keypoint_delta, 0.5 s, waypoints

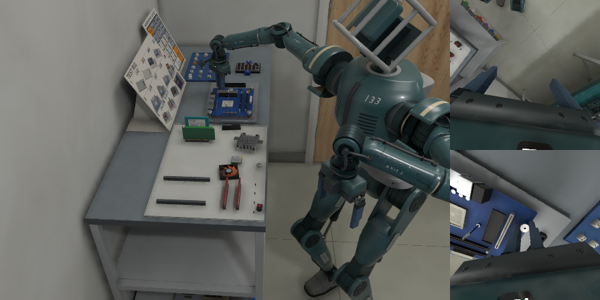R -63 1012 1786, 0 100 0, -59 0 81, 18. L 250 802 775, 0 100 0, 50 0 -87, 110. Base. Camera 1916, -3 62 79, 100 4 0

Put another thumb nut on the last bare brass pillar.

R499501499467500513533500486 L500500500 B500500500
